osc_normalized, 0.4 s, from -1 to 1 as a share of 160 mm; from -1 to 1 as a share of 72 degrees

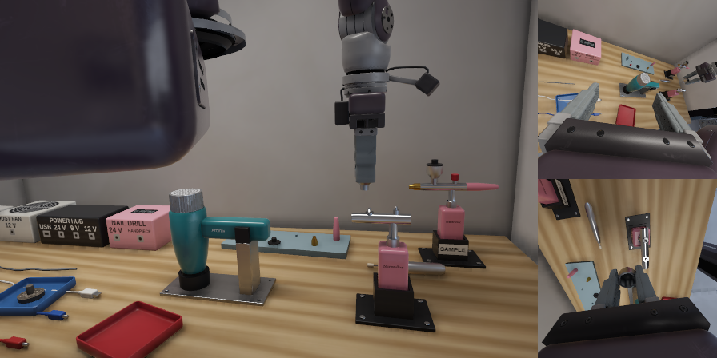R 274 -451 1076, 0 1 -100, -94 35 0, 29. L 326 93 1212, 49 -65 -58, -56 -75 35, 94. Base. Camera -228 -229 1177, 97 -13 -19, -14 -99 -6

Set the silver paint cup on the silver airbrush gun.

[-0.044, -0.013, -0.001, 0.000, 0.000, 0.000, 1.00, 0.001, -0.001, 0.000, 0.000, 0.000, 0.000, -1.00, 0.000, 0.000, 0.000]
